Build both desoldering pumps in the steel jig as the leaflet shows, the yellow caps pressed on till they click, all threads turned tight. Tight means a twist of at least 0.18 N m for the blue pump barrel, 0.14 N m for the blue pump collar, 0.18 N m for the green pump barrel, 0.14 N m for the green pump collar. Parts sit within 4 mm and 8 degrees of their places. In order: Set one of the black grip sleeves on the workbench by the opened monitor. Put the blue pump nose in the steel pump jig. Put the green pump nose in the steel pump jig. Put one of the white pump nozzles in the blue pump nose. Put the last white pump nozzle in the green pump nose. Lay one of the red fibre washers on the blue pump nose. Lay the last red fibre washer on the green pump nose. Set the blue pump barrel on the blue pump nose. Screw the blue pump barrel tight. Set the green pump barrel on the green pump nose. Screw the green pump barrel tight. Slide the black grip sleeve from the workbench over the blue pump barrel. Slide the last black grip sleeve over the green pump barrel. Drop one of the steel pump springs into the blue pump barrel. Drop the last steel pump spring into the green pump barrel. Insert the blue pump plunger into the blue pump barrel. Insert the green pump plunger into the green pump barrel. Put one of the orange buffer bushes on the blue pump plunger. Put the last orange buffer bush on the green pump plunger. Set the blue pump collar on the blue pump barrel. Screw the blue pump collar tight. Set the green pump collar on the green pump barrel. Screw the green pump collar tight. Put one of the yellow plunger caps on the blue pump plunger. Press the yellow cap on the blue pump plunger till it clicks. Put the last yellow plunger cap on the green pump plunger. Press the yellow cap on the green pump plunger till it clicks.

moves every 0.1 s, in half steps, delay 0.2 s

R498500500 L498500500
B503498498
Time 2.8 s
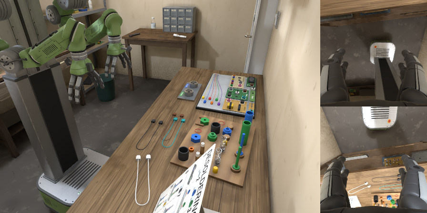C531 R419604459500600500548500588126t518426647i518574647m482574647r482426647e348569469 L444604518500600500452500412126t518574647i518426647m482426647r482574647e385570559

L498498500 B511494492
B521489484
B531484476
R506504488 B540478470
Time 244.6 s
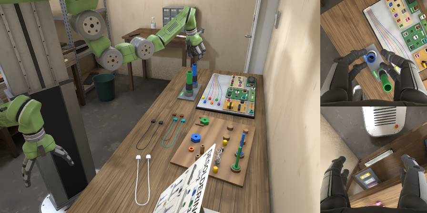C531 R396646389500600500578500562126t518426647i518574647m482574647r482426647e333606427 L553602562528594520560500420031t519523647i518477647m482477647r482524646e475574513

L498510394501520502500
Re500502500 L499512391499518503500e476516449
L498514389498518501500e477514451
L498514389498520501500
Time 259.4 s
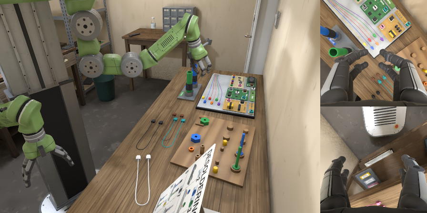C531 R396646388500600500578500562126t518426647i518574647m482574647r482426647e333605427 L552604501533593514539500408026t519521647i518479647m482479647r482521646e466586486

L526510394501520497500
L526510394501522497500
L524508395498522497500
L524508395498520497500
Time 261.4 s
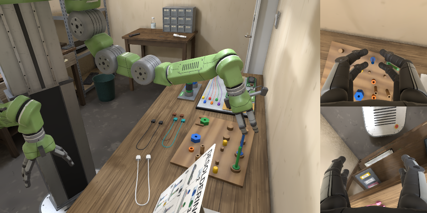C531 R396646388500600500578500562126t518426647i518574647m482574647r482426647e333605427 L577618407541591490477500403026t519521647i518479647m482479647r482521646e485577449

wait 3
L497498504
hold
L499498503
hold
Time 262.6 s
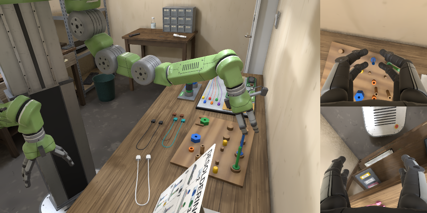C531 R396646388500600500578500562126t518426647i518574647m482574647r482426647e333605427 L577621408541591490477500403026t519521647i518479647m482479647r482521646e485579450

L498574501
L498562501
L497544502
L497526502
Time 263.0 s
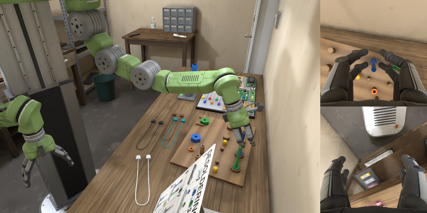C531 R396646388500600500578500562126t518426647i518574647m482574647r482426647e333605427 L577639408541591491477500403026t519521647i518479647m482479647r482521646e484584450

L497510502
hold
hold
Lt500495500i500506500m500506500r500496501
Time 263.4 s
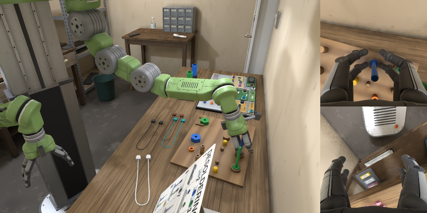C531 R396646388500600500578500562126t518426647i518574647m482574647r482426647e333605427 L577642408541591490477500403026t519521647i518479647m482479647r482521646e483586451

hold
Lt500495500i500506500m500506500r500495500
Lt500495500i500506500m500506500r500494500
Lt500495500i500506500m500506500r500494500
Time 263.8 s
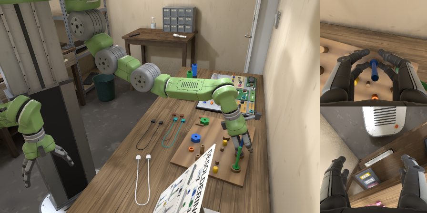C531 R396646388500600500578500562126t518426647i518574647m482574647r482426647e333605427 L577642408541591490477500403016t519516647i518485647m482484647r482517647e483586451

Lt500495500i500506500m500506500r500495500
Lt500495500i500506500m500506500r500494500
Lt500495500i500506499m500501499r500499499
Lt500495500m500501499r500499499
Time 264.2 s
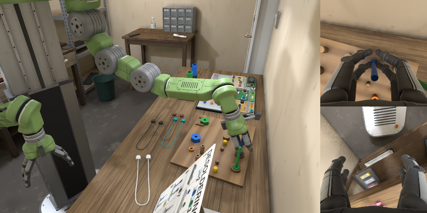C531 R396646388500600500578500562126t518426647i518574647m482574647r482426647e333605427 L577642408541591490477500403003t519510647i518491647m482490648r482512647e483586451

Lt500499499i500502499m500504498r500496498
L498494501t500496497i500508496m500511496r500489496
L498482501t500498498i500505497m500509497r500492497
L498468501i500505498r500492498
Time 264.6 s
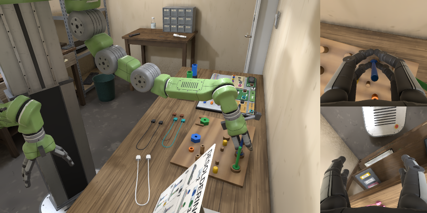C531 R396646388500600500578500562126t518426647i518574647m482574647r482426647e333605427 L577642408541591490477500403000t519507646i518494646m482490647r482512647e483586451

L497456502
L494442515500498500500
L491426533500494500500
L488426557500490500500
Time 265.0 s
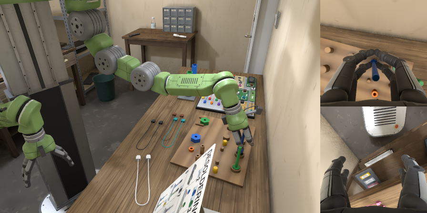C531 R396646388500600500578500562126t518426647i518574647m482574647r482426647e333605427 L577633409541591490478500403000t519508646i518495646m482490647r482512647e483584451

L482442583500486500500
L479460601500482500500
L478468608501482502500
L478472608501482502500
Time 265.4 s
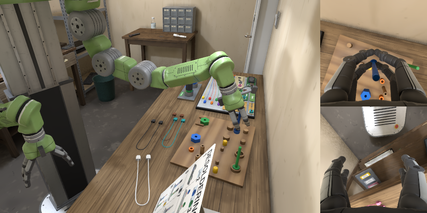C531 R396646388500600500578500562126t518426647i518574647m482574647r482426647e333605427 L574621425543590494487499401000t519508646i518495646m482490647r482512647e479586459

L478474608501480502500
L478474608503480501500
L478474608503480501500
L477474611501480502500
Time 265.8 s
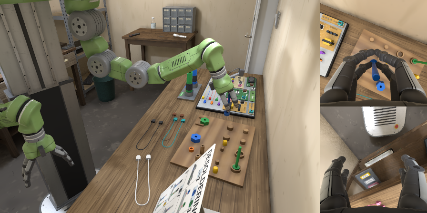C531 R396646388500600500578500562126t518426647i518574647m482574647r482426647e333605427 L569615448543590500501499400000t519508646i518495646m482490647r482512647e474589468

L477474611501480502500
L479472610501480502500
L478474608503480501500
L476474609502480499500t500498499i500503498
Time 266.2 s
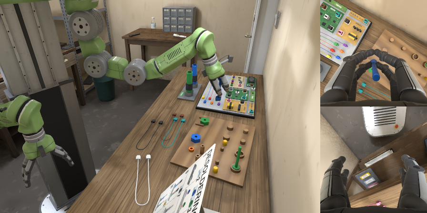C531 R396646388500600500578500562126t518426647i518574647m482574647r482426647e333605427 L565610472542591506515499401000t519508646i518495646m482490647r482512647e471589477

L476472609500480500500
L478472608501482502500
L478472608501482502500
L477474607501480502500
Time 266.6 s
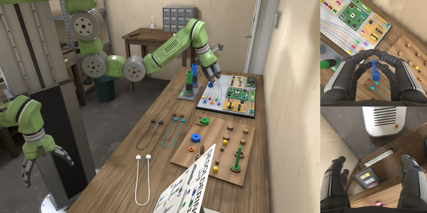C531 R396646388500600500578500562126t518426647i518574647m482574647r482426647e333605427 L560604495541591512529499404000t519508646i518495646m482490647r482512647e469588485

L477474607502480499500
L477472607502480499500i500504499
L477472607501480502500
L477472607501482502500
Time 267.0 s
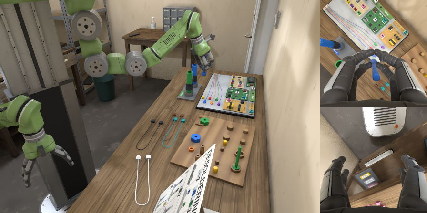C531 R396646388500600500578500562126t518426647i518574647m482574647r482426647e333605427 L556599519539591517542499409000t519508646i518495646m482490647r482512647e469584493

L477472607502482499500
L478476604502480499500
L479482601502482499500
L480500587500484500500
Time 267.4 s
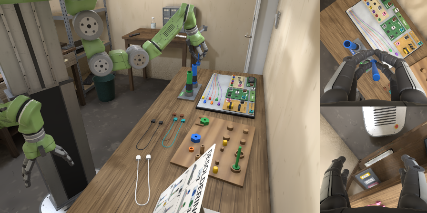C531 R396646388500600500578500562126t518426647i518574647m482574647r482426647e333605427 L552594542535591523555500416000t519508646i518495646m482490647r482512647e471580502

L484528566500488500500
L490546540502492499500
L494548517
L497534504
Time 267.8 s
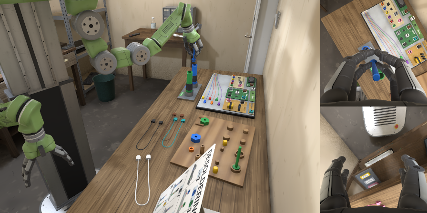C531 R396646389500600500578500562126t518426647i518574647m482574647r482426647e333605427 L549598557533591526562500421000t519508646i518495646m482490647r482512647e470581508

L497514499
hold
hold
hold
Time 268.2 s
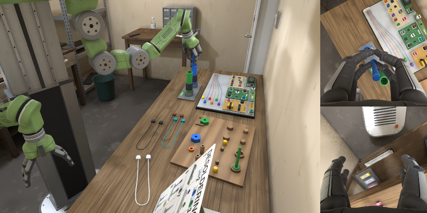C531 R396646388500600500578500562126t518426647i518574647m482574647r482426647e333605427 L548603558533591526562500422000t519508646i518495646m482490647r482512647e469584508

hold
hold
L499498498
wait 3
L504500516
L510500534499500498500
L514498545496500497500
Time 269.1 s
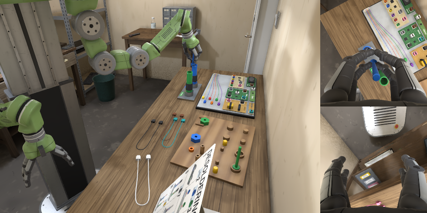C531 R396646388500600500578500562126t518426647i518574647m482574647r482426647e333605427 L549603558533591526562500422000t519508646i518495646m482490647r482512647e470584508

L515500544498500497500
L510504531498500497500
L504508516
L498504505
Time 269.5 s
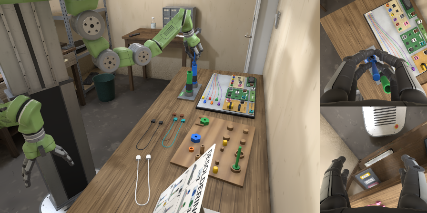C531 R396646389500600500578500562126t518426647i518574647m482574647r482426647e333605427 L552604568535591524562497422000t519508646i518495646m482490647r482512647e473581514

hold
hold
hold
L497502499
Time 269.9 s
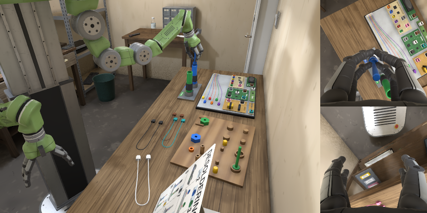C531 R396646388500600500578500562126t518426647i518574647m482574647r482426647e333605427 L552605568535590524562497422000t519508646i518495646m482490647r482512647e473581514

L497504499
L499506498
L499504498
L497502499
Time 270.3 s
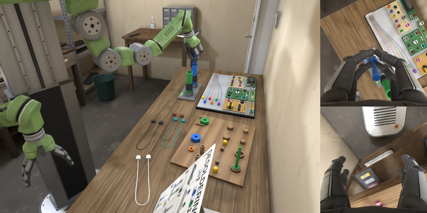C531 R396646389500600500578500562126t518426647i518574647m482574647r482426647e333605427 L553606568535590524562497422000t519508646i518495646m482490647r482512647e473582514

hold
hold
hold
Lt500500499i500501499m500506498r500494498
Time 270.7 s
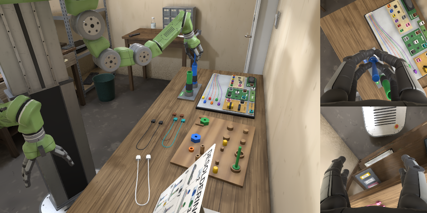C531 R396646388500600500578500562126t518426647i518574647m482574647r482426647e333605427 L552606568535590524562497422000t519508646i518495646m482490647r482512647e472582514

Lt500507500i500493500m500498499r500501498
Lt500514501i500484501m500489500r500509499
Lt500514501i500482501m500486499r500512499
Lm500488500r500511500
Lr500506500
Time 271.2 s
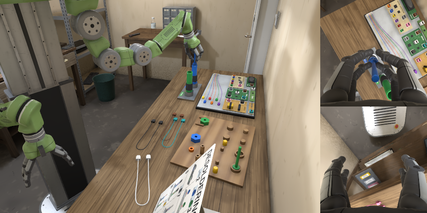C531 R396646388500600500578500562126t518426647i518574647m482574647r482426647e333605427 L552607568535590524562497422016t519518646i518486646m482485647r482516646e472582514

Li500498500m500498500
hold
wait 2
L497502499495500507500
L496506497490500515500
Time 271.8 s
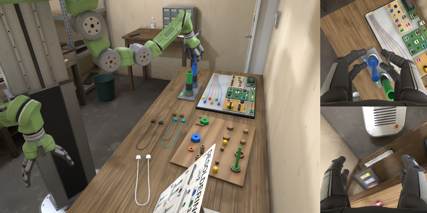C531 R396646388500600500578500562126t518426647i518574647m482574647r482426647e333605427 L552607568535590524562497422031t519524646i518476647m482476646r482524646e472582514

L495510496483500523500
L494512494478500531500
L494512494477500533500
L494510494481500531500
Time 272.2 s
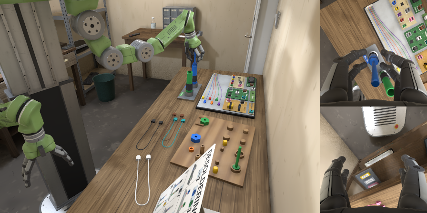C531 R396646388500600500578500562126t518426647i518574647m482574647r482426647e333605427 L552609568523596515562498422031t519524646i518476647m482476646r482524646e479573518

L494508494483500523500
L494504494488500516500
hold
hold
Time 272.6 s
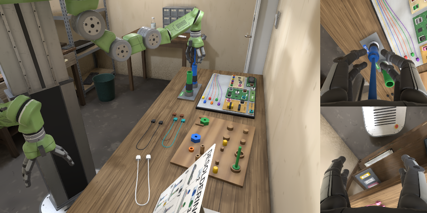C531 R396646388500600500578500562126t518426647i518574647m482574647r482426647e333605427 L550612566502600501563500422031t519524646i518476647m482476646r482524646e486561523

hold
hold
L497510499
L497522499
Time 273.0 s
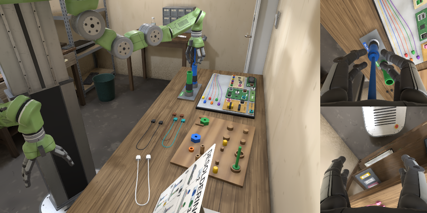C531 R396646388500600500578500562126t518426647i518574647m482574647r482426647e333605427 L550612566500600500563500422031t519524646i518476647m482476646r482524646e486561523

L497528499
L497530499
L497532499
L497530499
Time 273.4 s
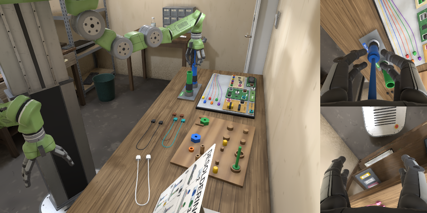C531 R396646388500600500578500562126t518426647i518574647m482574647r482426647e333605427 L550616566501600501563500422031t519524646i518476647m482476646r482524646e486564523

L497528499
L499526498
L499518498
hold
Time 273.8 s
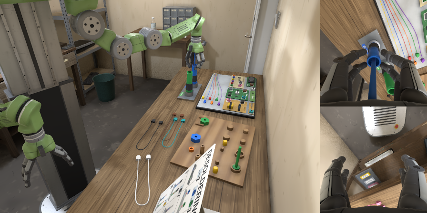C531 R396646388500600500578500562126t518426647i518574647m482574647r482426647e333605427 L550620566501600501563500422031t519524646i518476647m482476646r482524646e486566523

hold
hold
L496492497i500501500m500501500
L495464498t500492498i500512497m500511497r500489497
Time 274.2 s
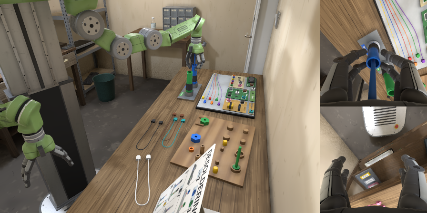C531 R396646388500600500578500562126t518426647i518574647m482574647r482426647e333606427 L550620566501600501563500422031t519524646i518476647m482476646r482524646e486566523

L498426501t500498500i500502500m500502500r500498500
L497398499t500495499i500508498m500508498r500492498
L495386496500502500500t500502501i500496501m500497501r500503501
L496388489i500497501m500497501r500502501e508432502
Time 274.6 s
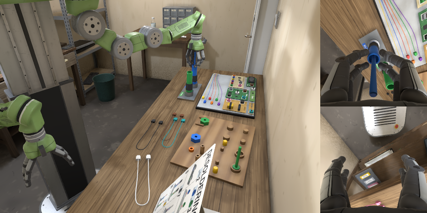C531 R397646389500600500578500562126t518426647i518574647m482574647r482426647e333605427 L550610566501600501563500422021t519520646i518482646m482482645r482519645e486558523

L501406472499504498500
L503430452499508498500
L507460425500512496500
L506484405501516493500
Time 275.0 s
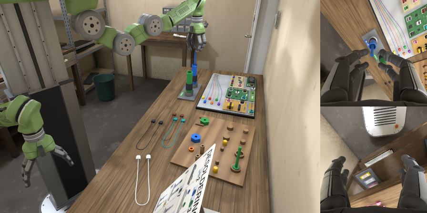C531 R396646388500600500578500562126t518426647i518574647m482574647r482426647e333605427 L550589562502600500561499421025t519521646i518480647m482479646r482520646e487546521

L506502391501518493500
L508508388501518493500
L508512388501518493500
L508514390501518493500
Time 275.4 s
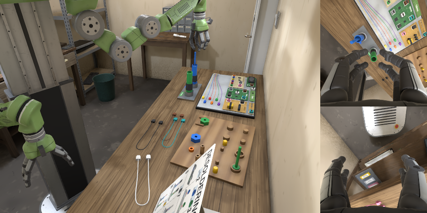C531 R396646388500600500578500562126t518426647i518574647m482574647r482426647e333605427 L553586539508600501549497413025t519521646i518479647m482479646r482520646e482552508

L508514390501518493500
L508512390499518494500
L508512390499518494500
L508512390501518493500
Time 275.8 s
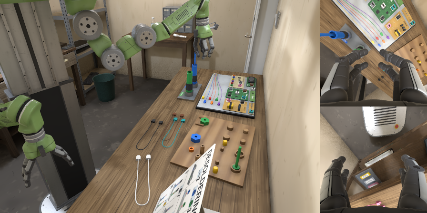C531 R396646388500600500578500562126t518426647i518574647m482574647r482426647e333605427 L555589515514599501537496407025t519521646i518479647m482479646r482520646e479559496

L508512390501518493500
L508512390500520491500
L506512391500520491500
L506512391501518493500
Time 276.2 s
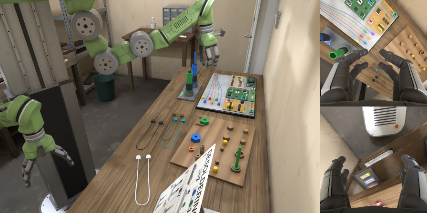C531 R396646388500600500578500562126t518426647i518574647m482574647r482426647e333605427 L557592494518598500525495403025t519521646i518479647m482479646r482520646e477565486

L506512391501518493500
L508510390500518491500
L509510392500518491500
L509510392500518491500
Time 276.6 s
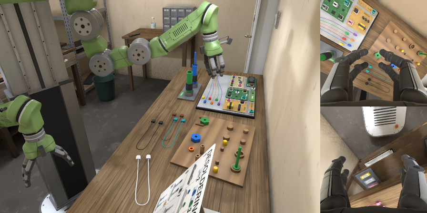C531 R396646388500600500578500562126t518426647i518574647m482574647r482426647e333605427 L560595470524597498511495401025t519521646i518479647m482479646r482520646e477570476

L506510391500518491500
L507512393500518491500
L509510392500520491500
L507512393500520491500
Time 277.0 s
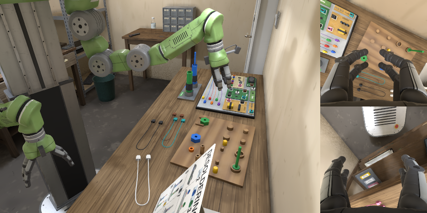C531 R396646388500600500578500562126t518426647i518574647m482574647r482426647e333605427 L562597446529596495497495400025t519521646i518479647m482479646r482520646e478573467

L506510391500518491500
L508510390500518491500
L509510392501518490500
L507512393501518490500
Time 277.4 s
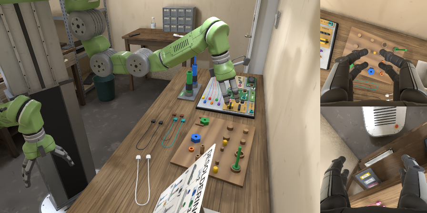C531 R396646388500600500578500562126t518426647i518574647m482574647r482426647e333605427 L564600422533594491483497401025t519521646i518479647m482479646r482520646e480573456

L508518395500518491500
L507526402500518491500
L506544424498514492500
L505558447499510494500
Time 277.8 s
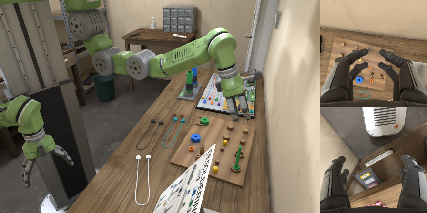C531 R396646388500600500578500562126t518426647i518574647m482574647r482426647e333605427 L567604399537592488470499405025t519521646i518479647m482479646r482520646e482571445

L502560474
L501548493
L499526503
hold
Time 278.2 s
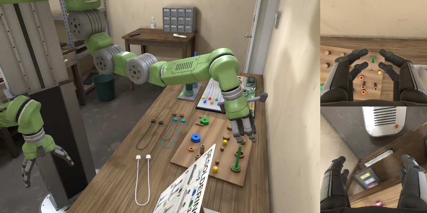C531 R396646388500600500578500562126t518426647i518574647m482574647r482426647e333605427 L567616388539591486465500407025t519521646i518479647m482479646r482520646e481575442

L497500504
hold
hold
hold
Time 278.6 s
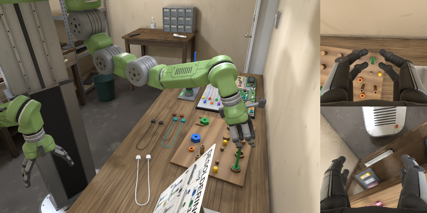C531 R396646388500600500578500562126t518426647i518574647m482574647r482426647e333605427 L568618389539591485465500407025t519521646i518479647m482479646r482520646e481575442

hold
L499498503
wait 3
L497522502
L497548504
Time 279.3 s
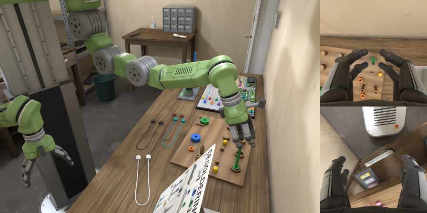C531 R396646388500600500578500562126t518426647i518574647m482574647r482426647e333605427 L568618389539591485465500406025t519521646i518479647m482479646r482520646e481575442

L499568503
L501572502
L498572501
L498562501
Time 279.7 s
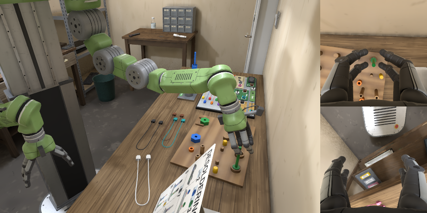C531 R396646388500600500578500562126t518426647i518574647m482574647r482426647e333605427 L568631389539591485465500406025t519521646i518479647m482479646r482520646e480580443

L497544502
L497526502
L497512502
hold
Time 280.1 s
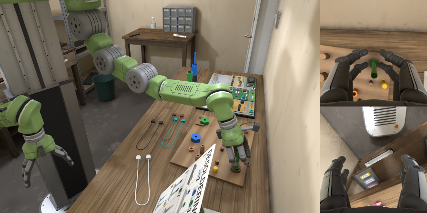C531 R396646388500600500578500562126t518426647i518574647m482574647r482426647e333605427 L568641389539591485465500406025t519521646i518479647m482479646r482520646e480584443

hold
hold
Lt500495500i500505500m500504500r500496500
hold
Lt500495500i500505500m500505500r500496500
